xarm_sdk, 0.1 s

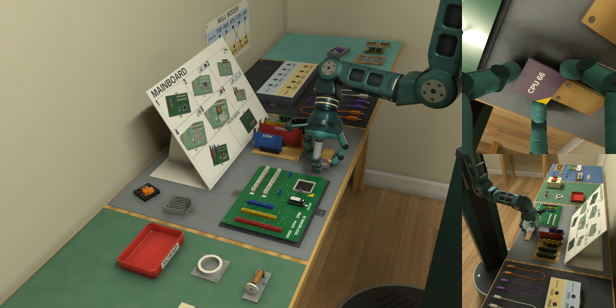R 285 162 19, 1 0 -100, 61 -79 1, 48, tips 0 -30 152, 29 17 153, -29 17 153. Base. Camera -546 805 723, 77 -35 -54, -45 -89 -7
arm.set_servo_cartesian([285.2, 161.7, 19.4, 179.7, -0.1, 37.8])
arm.set_gripper_position(276)
arm.move_thumb(0.0, -30.4, 152.0)
arm.move_index(28.9, 16.7, 152.7)
arm.move_middle(-28.8, 16.6, 152.7)
base.move(0.0, 0.0, 0.0)

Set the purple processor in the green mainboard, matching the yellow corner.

arm.set_servo_cartesian([285.4, 161.7, 19.2, 179.7, -0.1, 37.8])
arm.set_gripper_position(174)
arm.move_thumb(0.0, -21.4, 149.0)
arm.move_index(14.9, 8.7, 147.7)
arm.move_middle(-14.8, 8.6, 147.7)
